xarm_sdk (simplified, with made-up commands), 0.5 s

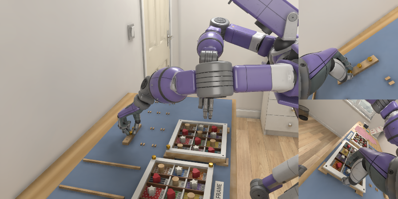R 358 68 86, 0 0 -100, -1 100 0, 44, tips 15 19 125, 24 77 125, 6 79 125, -10 40 66. L 649 200 36, 0 0 -100, -100 -1 0, 8, tips 15 -33 125, 24 -56 126, 7 -56 126, -10 -41 66. Base. Camera 289 1052 531, 29 -89 -37, -96 -29 -5
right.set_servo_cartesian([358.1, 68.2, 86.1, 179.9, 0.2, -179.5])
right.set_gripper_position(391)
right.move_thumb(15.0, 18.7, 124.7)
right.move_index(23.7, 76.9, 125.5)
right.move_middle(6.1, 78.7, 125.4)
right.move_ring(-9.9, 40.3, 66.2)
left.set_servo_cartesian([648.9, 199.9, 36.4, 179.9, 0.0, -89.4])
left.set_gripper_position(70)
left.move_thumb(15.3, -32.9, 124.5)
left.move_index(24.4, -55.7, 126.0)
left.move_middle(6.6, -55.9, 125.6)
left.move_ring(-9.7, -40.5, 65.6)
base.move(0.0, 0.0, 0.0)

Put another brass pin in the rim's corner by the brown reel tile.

right.set_servo_cartesian([359.5, 68.2, 86.1, 179.9, 0.2, -180.0])
right.set_gripper_position(176)
right.move_thumb(15.0, 30.1, 124.3)
right.move_index(23.7, 63.5, 125.0)
right.move_middle(6.1, 64.4, 124.9)
right.move_ring(-9.9, 40.6, 65.5)
left.set_servo_cartesian([648.8, 200.0, 41.8, 179.9, 0.1, -89.4])
left.set_gripper_position(0)
left.move_thumb(16.3, -44.7, 121.5)
left.move_index(22.4, -51.8, 124.0)
left.move_middle(5.5, -49.2, 123.6)
left.move_ring(-9.7, -40.6, 61.1)
base.move(0.0, -0.2, 0.0)
